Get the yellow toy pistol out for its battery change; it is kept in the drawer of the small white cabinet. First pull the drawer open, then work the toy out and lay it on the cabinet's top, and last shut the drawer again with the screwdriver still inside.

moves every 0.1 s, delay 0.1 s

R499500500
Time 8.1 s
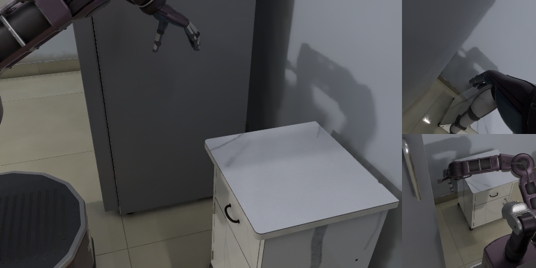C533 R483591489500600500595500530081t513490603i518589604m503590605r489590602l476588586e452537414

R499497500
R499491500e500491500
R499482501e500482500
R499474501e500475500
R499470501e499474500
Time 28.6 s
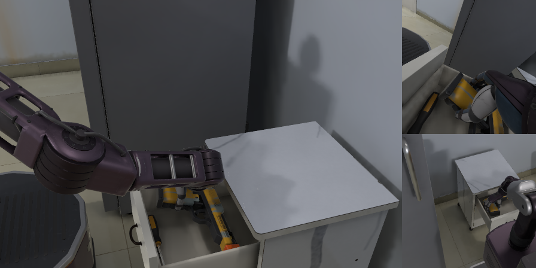C533 R486655424472596501487495599054t513509605i518576606m503576605r489575603l477572592e452589371

R492461498496500512500e510477495
R486460496497500508500
R483459494
R482455495500500499500
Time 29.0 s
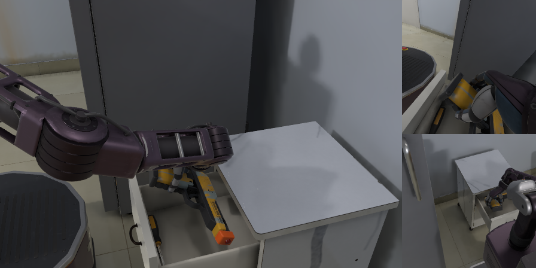C533 R482642423461592497487498599054t513509605i518576606m503576605r489575603l477573592e454582369

R488449497502500494500
R499445500503503490500
R511447504503506488500
R526464509502512489500
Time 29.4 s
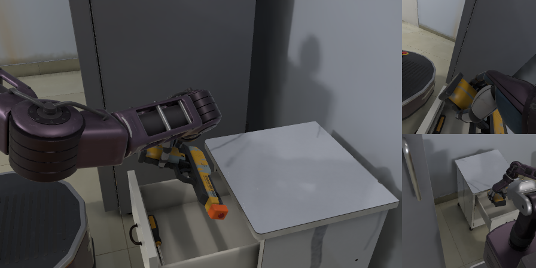C533 R480623422469595500490497599054t513509605i518576606m503576605r489575603l477573592e450573357

R538480514501517492500
R546495515501520494500
R548500517500521495500
R549503516500522495500
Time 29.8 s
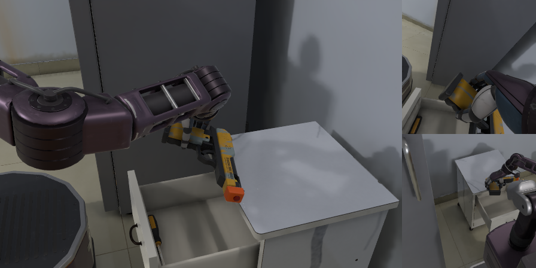C533 R495617427479598507511495599054t513509605i518576606m503576605r489575603l477573592e452569358

R548503517500521496500
R549504517500522496500
R547505517499521496500
R544512515499518495500
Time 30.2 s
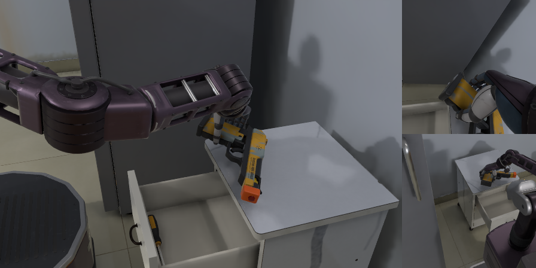C533 R514618434486598512538494592054t513509605i518576606m503576605r489575603l477573592e458570369

R538519513499514496500
R527525509499509497500
R516527506
R507525502
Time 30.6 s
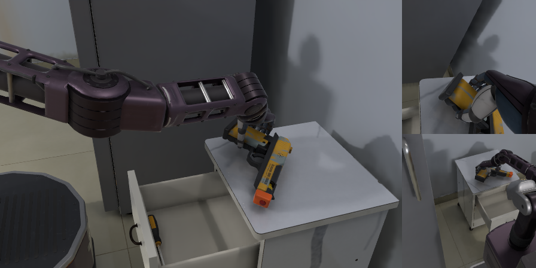C533 R527626438491599514553493585054t513509605i518576606m503576605r489575603l477573592e461572382

R502519501
R500513500
R499510501
R499506500
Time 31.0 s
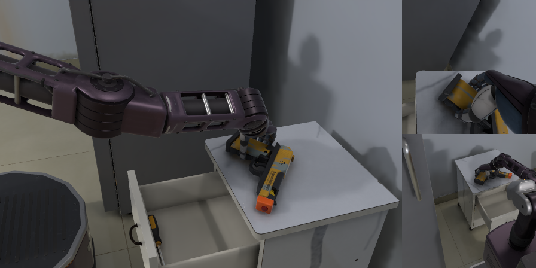C533 R528633439492599513553493585054t513509605i518576606m503576605r489575602l477573592e461577389

hold
hold
R499499500501500500500
hold
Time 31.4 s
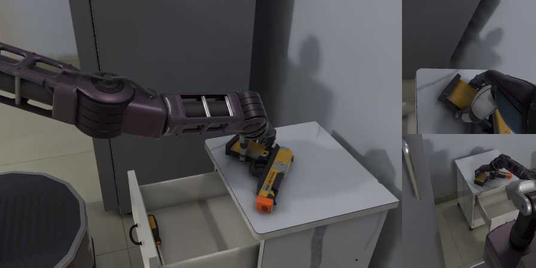C533 R528634439492599513553493585054t513509605i518576606m503576605r490575602l477573592e461577389

hold
Rt499517498i499493501m501493500r501497500l499500500
R499500501500500500500t501500500i500499500m500499500r500499500l500499500
Rt500498500i500502500m500502500r500502500l501500500
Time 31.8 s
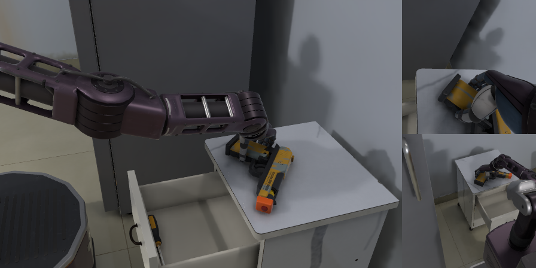C533 R528634439492599513553493585055t513509605i517577606m503576605r490575602l477573591e461577389

Rt500496500i500504500m500504500r500504500l500506499
R499499500t500487499i500507500m500510500r500507500l500509497
Rt500487499i500506500m500508500r500507500l499507498
Rt500493500i500503500m500502500r500502500
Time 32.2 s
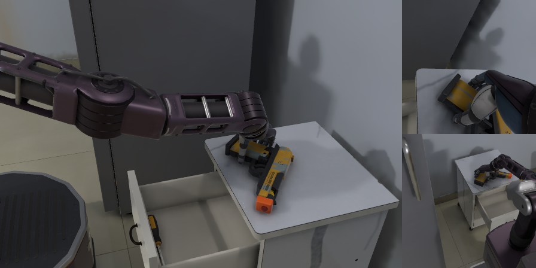C533 R528634439492599513553493585074t513497604i518584606m503584605r490582602l478580590e461578389

Rt500499500i500497500m500496500
R499493500t500503500i500498499
R498483500t500502500i500499499
R492474496502499499500i500500499
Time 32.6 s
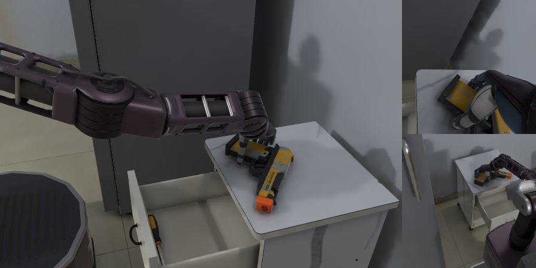C533 R528632439492599513553493585071t513497604i518582605m503581605r490581602l477582589e461576387

R481469491505498497500i500499500
R468475483508496494500
R455489477512494491500
R447501473515493490500
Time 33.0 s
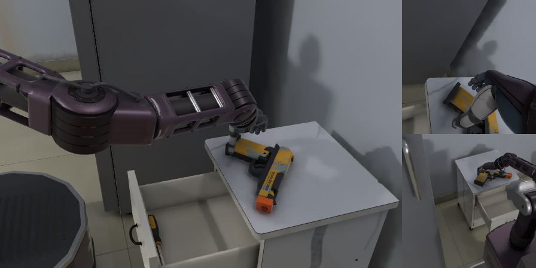C533 R520623434497598520549484586071t513497604i518581605m503581605r490581602l477582589e458574373

R444506471516493489500
R443507471516493489500
R443508470516492489500
R446508471516493490500
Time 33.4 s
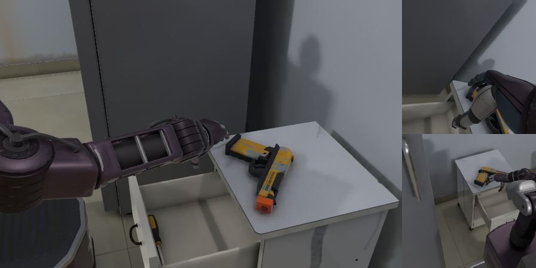C533 R500625424508592539538460584071t513497604i518581605m503581605r490581602l477582589e442578348

R447509471515494490500
R450509473513497491500
R453510476511501492500
R455511478510504494500e459496480
